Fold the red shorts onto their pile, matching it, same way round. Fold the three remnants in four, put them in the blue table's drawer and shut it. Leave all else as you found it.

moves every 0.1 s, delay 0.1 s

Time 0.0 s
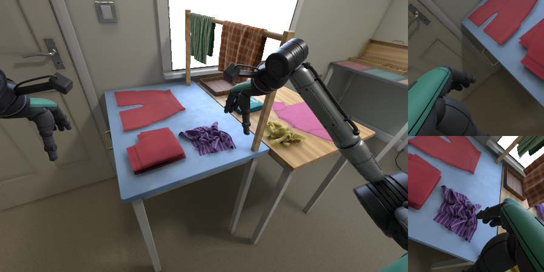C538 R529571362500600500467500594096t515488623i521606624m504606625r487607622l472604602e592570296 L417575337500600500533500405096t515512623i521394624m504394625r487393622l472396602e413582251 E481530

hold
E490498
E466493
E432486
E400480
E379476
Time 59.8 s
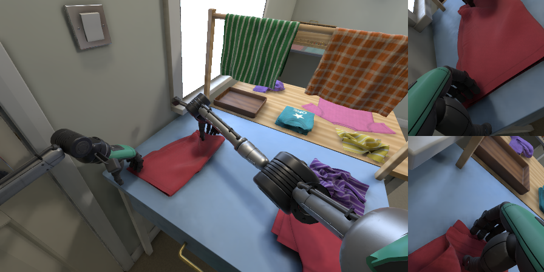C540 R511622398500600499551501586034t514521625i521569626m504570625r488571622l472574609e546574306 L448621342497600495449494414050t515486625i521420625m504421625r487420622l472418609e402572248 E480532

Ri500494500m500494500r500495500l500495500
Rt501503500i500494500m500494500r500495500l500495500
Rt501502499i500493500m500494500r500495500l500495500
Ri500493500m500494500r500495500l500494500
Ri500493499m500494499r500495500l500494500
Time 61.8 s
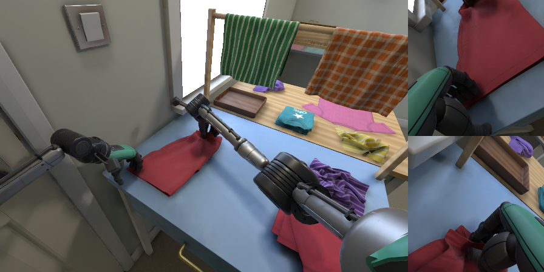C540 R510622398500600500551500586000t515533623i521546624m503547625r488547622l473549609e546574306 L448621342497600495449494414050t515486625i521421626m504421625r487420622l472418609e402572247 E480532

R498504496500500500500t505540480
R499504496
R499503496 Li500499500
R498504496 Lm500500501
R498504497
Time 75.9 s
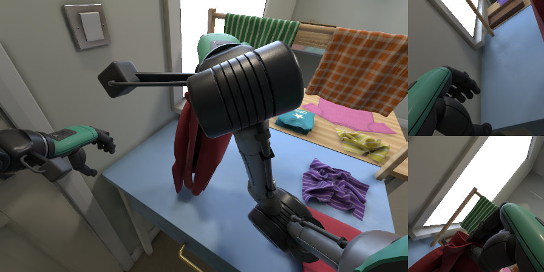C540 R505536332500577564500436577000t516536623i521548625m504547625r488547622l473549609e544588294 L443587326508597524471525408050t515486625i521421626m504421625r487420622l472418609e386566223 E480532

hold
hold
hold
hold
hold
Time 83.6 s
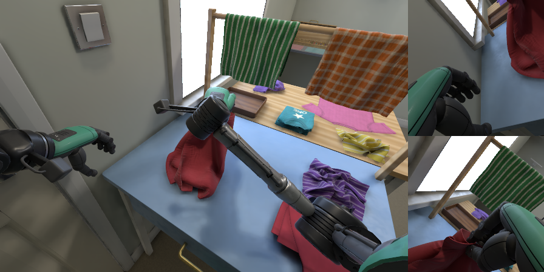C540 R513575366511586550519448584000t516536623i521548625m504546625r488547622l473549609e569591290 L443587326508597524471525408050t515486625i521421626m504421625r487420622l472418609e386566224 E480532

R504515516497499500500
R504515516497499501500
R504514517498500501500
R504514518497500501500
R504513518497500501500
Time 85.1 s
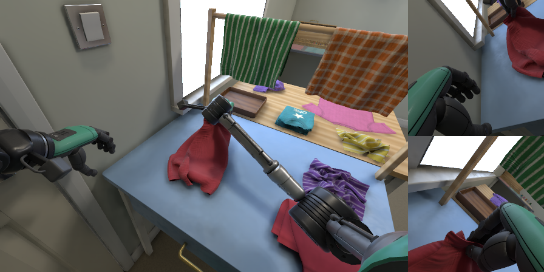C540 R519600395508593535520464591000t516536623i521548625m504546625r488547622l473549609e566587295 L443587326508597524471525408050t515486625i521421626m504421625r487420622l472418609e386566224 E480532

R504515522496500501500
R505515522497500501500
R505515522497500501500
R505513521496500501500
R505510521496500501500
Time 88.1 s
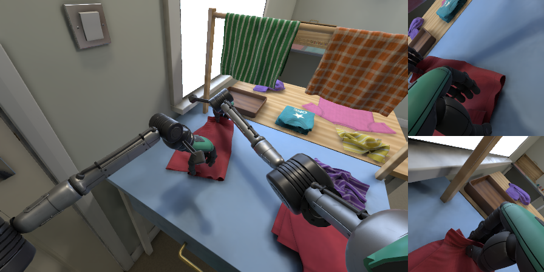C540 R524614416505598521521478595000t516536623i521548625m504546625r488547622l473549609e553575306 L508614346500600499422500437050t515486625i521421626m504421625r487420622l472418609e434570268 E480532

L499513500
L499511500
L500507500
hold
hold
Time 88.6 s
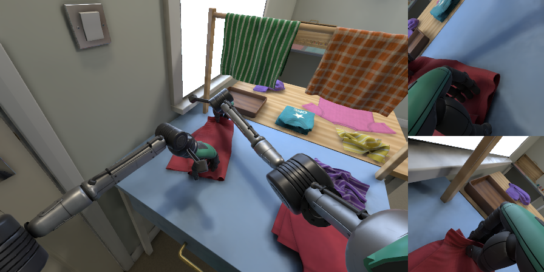C540 R524614416505598521521478595000t516536623i521548625m504546625r488547622l473549609e553575306 L509620346500600500421500439050t515486625i521421626m504421625r487420622l472418609e436573268 E480532

hold
L494499501
L489499502
L487500503
L487500503
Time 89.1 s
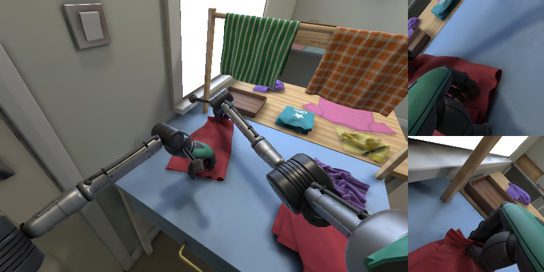C540 R524614416505598521521478595000t516536623i521548625m504546625r488547622l473549609e553575306 L506620347500600501421500439050t515486625i521421626m504421625r487420622l472418609e435573267 E480532

L487500503
L487499502
L487499502
L487500503
L488500503
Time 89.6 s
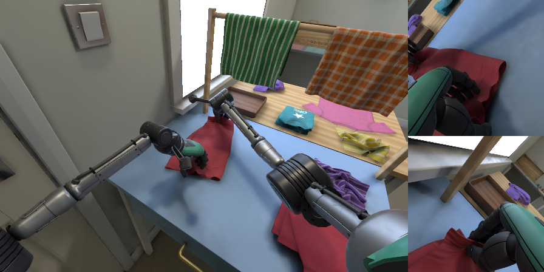C540 R524614416505598521521478595000t516536623i521548625m504546625r488547622l473549609e553575306 L499620348500600500421500439050t515486625i521420626m504420625r487420622l472418609e431573266 E480532

L488499503
L488499502
L488500502
L489500502
L489500503
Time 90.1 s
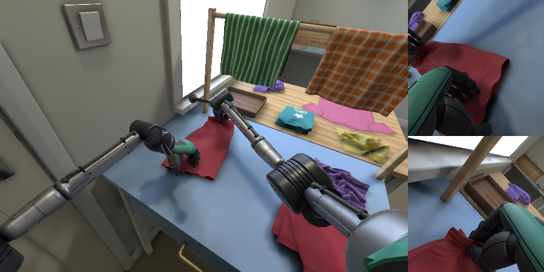C540 R524614416505598521521478595000t516536623i521548625m504546625r488547622l473549609e553575306 L492620350500600500421500439050t515486625i521420626m504420625r487420622l472418609e428572265 E480532

L488499503
L488499502e494496500
L488499502
L488499503
L488499503m500501500
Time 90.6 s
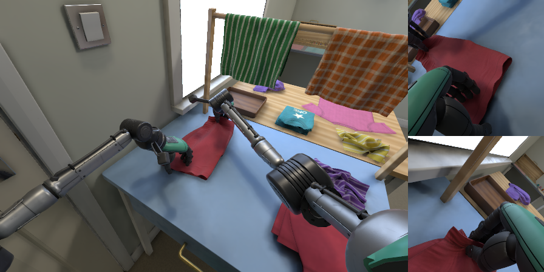C540 R524614417505598521521478595000t516536623i521548625m504546625r488547622l473549609e553575306 L486620352500600500421500439051t515486625i521420626m504420625r487420622l472418609e426571265 E480532

L488499503
L487499503
L488498502
L488498502
L488497503
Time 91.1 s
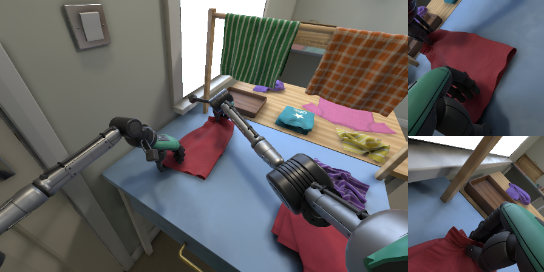C540 R524614416505598521521478595000t516536623i521548625m504546625r488547622l473549609e553575306 L479620353500600500421500439050t515486625i521420626m504421625r487420622l472418609e424571264 E480532

L489493502
L490488500
L491486498
L492485497500499500500
L491479492500496500500
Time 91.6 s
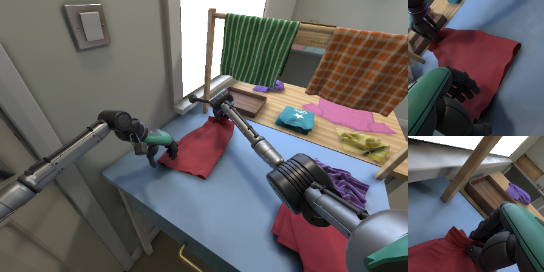C540 R524614416505598521521478595000t516536623i521548625m504546625r488547622l473549609e553575306 L474615353500600500421500439050t515486625i521420626m504421625r487420622l472418609e420569264 E480532

L490471486500492500500
L490468483500490500500
L491470483499491500500e479491490
L494482489499494500500
L498494496
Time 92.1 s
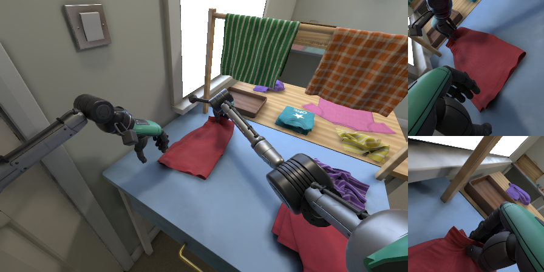C540 R524614417505598521521478595000t516536623i521548625m504546625r488547622l473549609e553575306 L469600346500600501431500428050t515486625i521420626m504421625r487420622l472418609e410566259 E480532

hold
L501500501
R500498499 L500499499501500500500
R498493495502502500500 L494491492503497498500
R496488490504504499500 L487484484504493497500
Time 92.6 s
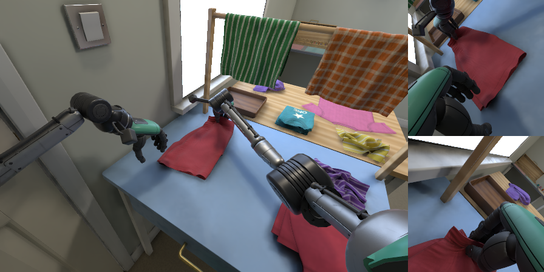C540 R524613416505598522521478595000t516536623i521548625m504546625r488547622l473549609e553575305 L468599345500600501432501427050t515486625i521420626m504421625r487420622l472418609e409566258 E480532

R495485488505504499500 L484481481505491496500
R495485489505504499500 L484481480505491496500
R496486489504505499500 L485481481505492496500
R496486489504504499500 L485481482505492496500
R495486489504503498500 L484484481505492497500
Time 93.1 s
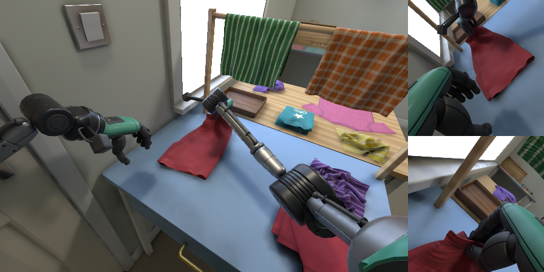C540 R521606411509595529528469591000t516536623i521548625m504546625r488547622l473549609e555580303 L460589336507599512445513418050t515486625i521420626m504421625r487420622l472418609e397567245 E480532

R495486488503503498500e504503498 L484486481504493497500
R494487487503503499500e503502498 L484487482504494497500
R495487488503503499500 L484487482505494497500
R495486488503503499500 L484486482505494498500
R494487487503503499500 L485488482504494498500
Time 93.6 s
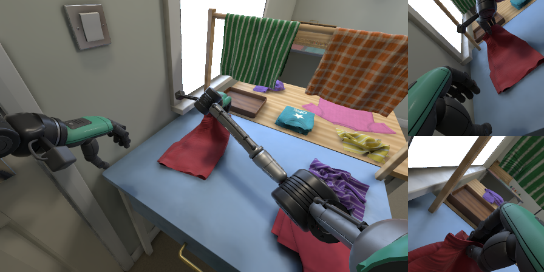C540 R519599405513593535532463587000t516536623i521548625m504546625r488547622l473549609e557582301 L452582327510597521456523413050t515486625i521420626m504421625r487420622l472418609e388565231 E480532

R493489485503503499500 L486489483504494498500
R493491484503502499500 L487490484503495499500
R493491484503501499500 L488490485503495499500
R493491484503501498500 L488490485503495499500
R493491484503502498500 L487490485502495499500
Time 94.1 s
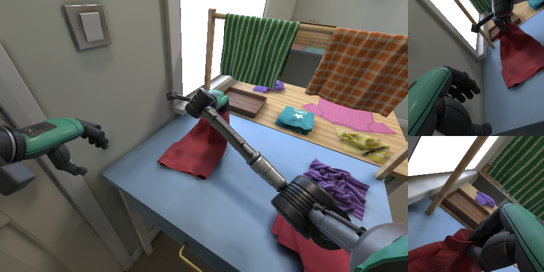C540 R515593397517590540534456583000t516536623i521548625m504546625r488547622l473549609e557584299 L444575318510595530468532411050t515486625i521420626m504421625r487420622l472418609e383561217 E480532

R492492483503502499500 L488492486502495499500
R491494478503501499500 L493495491
R489495474504500498500
R488495473504500498500 L500500500500500500500
R488497473504500498500
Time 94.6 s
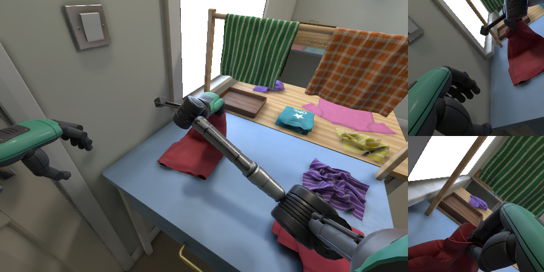C540 R511589387520587545535450580000t516536623i521548625m504546625r488547622l473549609e557588296 L440572313510594533473534410050t515486625i521420626m504421625r487420622l472418609e380556208 E480532

R488500472504500498500e502506494
R488503472504500498500
R489504473504500498500
R489505474504501498500 L501499500
R493503484
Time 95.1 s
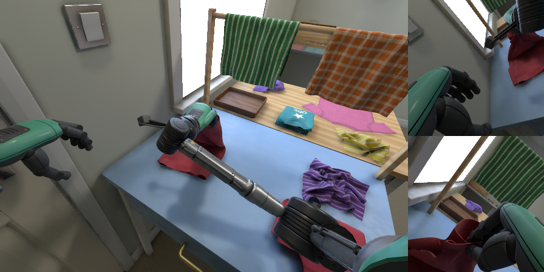C540 R504589372523582552532443575000t516536623i521549625m504546625r488547622l473549609e557592291 L440573313510594533473534410050t515486625i521420626m504421625r487420622l472418609e380556208 E480532

hold
R500500500500500500500
hold
hold
hold
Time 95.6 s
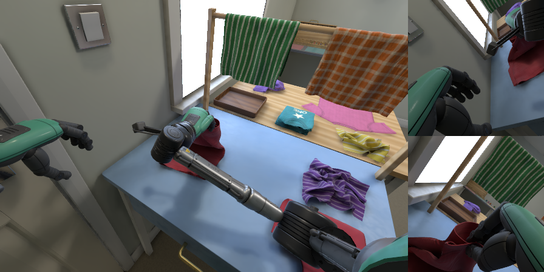C540 R502590368524581554532441574000t516536623i521549625m504546625r488547622l473549609e557593290 L440572313510594533473534410050t515486625i521420626m504421625r487420622l472418609e380557208 E480532

hold
R500499500
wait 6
Re507492510
Re513484518
Re514481519
Re511482515
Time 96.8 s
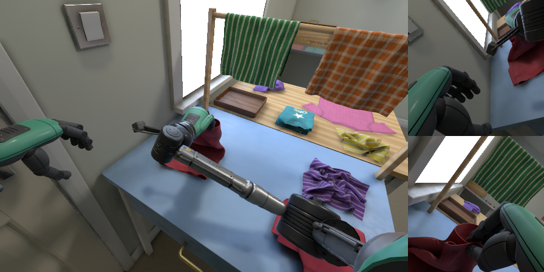C540 R502590368524580554532441574000t516536623i521549625m504546625r488547622l473549609e559590293 L440572313510594533473534410050t515486625i521420626m504421625r487420622l472418609e380556208 E480532

hold
hold
hold
hold
hold
R497502494501500499500
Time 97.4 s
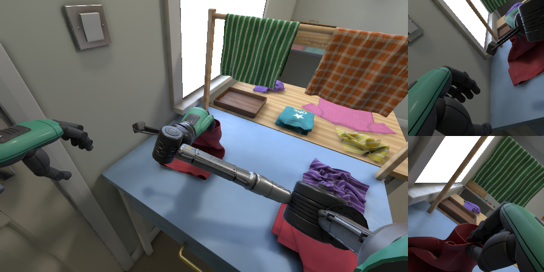C540 R502590368524581554532441574000t516536623i521549625m504546625r488547622l473549609e562585297 L440573313510594533473534410050t515486625i521420626m504421625r487420622l472418609e380557208 E480532

R495505489502500499500
R495507487502500499500
R495507488502500499500
R495506488503500499500
R494506488
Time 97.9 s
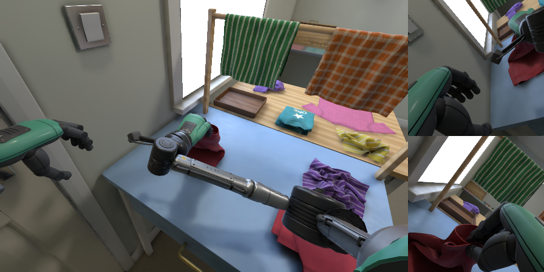C540 R500593363525579557531438572000t516536623i521549625m504546625r488547622l473549609e561587296 L440573313510594533473534410050t515486625i521420626m504421625r487420622l472418609e380557209 E480532

R494506488502500499500e495511489
R495506488502500499500e494515485
R496508489503500499500e495513486
R496509490503500499500e497510488
R496510491502500499500e497509489
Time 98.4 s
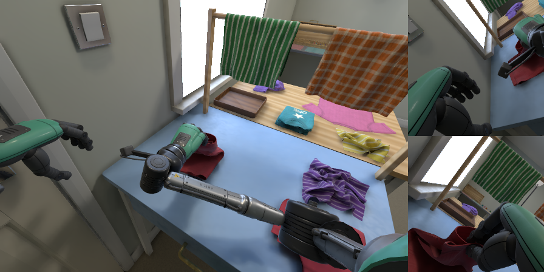C540 R497597357526575560530434569000t516536623i521549625m504546625r488547622l473549609e559593290 L440573313510594533473534410050t515486625i521420626m504421625r487420622l472418609e380557209 E480532

R496510490502500499500e497509489
R496510490502500499500e497508489
R496509491502500499500e497507489
R496510491503500499500e497507489
R496510491503500499500e497508489
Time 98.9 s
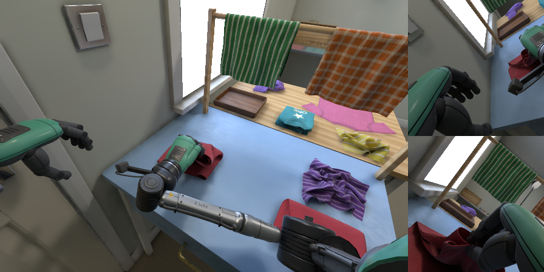C540 R496601352528573563529431567000t516536623i521549625m504546625r488547622l473549609e557597284 L440572313510594533473534410050t515486625i521420626m504421625r487420622l472418609e380556208 E480532

R497511492502500499500e497507489
R497511494502500499500e497506489
R498512495502500499500e497506489
R498512495502500499500e497506489
R498512494503500499500e497506489
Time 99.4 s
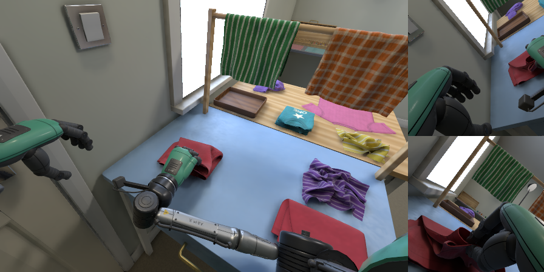C540 R494608348529569566527428563000t516536623i521549625m504546625r488547622l473549609e555601278 L440572313510594533473534410050t515486625i521420626m504421625r487420622l472418609e380557209 E480532

R498510494e497505490
R499507497e498503494
R499502499
hold
hold
